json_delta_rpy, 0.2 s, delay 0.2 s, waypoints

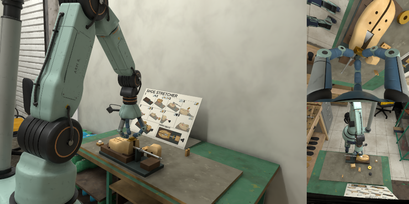R 354 96 130, 7 1 -100, 100 2 7, 24, tips 0 -20 133, 17 10 132, -17 10 132. Base. Camera -269 -555 465, 75 64 -20, 66 -75 5

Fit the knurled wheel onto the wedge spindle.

{"arm": {"position": {"x": -0.3, "y": 0.0, "z": 15.6}, "rotation": {"roll": 0.4, "pitch": 0.6, "yaw": 0.1}, "thumb": {"thumb_x": 0.0, "thumb_y": -0.1, "thumb_z": 0.0}, "index": {"index_x": -0.4, "index_y": 0.2, "index_z": 0.2}, "middle": {"middle_x": -0.4, "middle_y": -0.7, "middle_z": -0.6}}, "base": {"forward": 0.4, "left": 0.4, "turn_left": 0.0}}
